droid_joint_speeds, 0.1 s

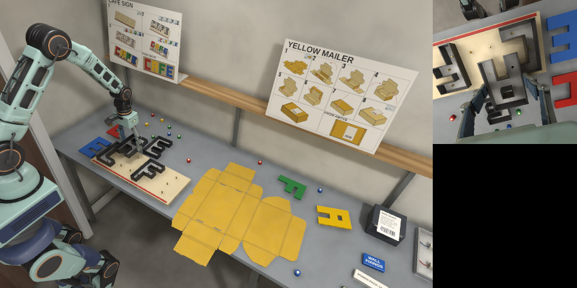R joints 2 40 2 107 -3 33 1, 506 -3 867, 0 0 -100, -1 100 0, 89. Torso joints 394. Base. Camera -151 -836 1760, 66 36 -66, 52 -85 5

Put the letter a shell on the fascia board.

[0.26, -0.21, -0.03, 0.54, 0.00, -0.31, -0.20, 0.43, 0.000, 0.000, 0.000, 0.00]
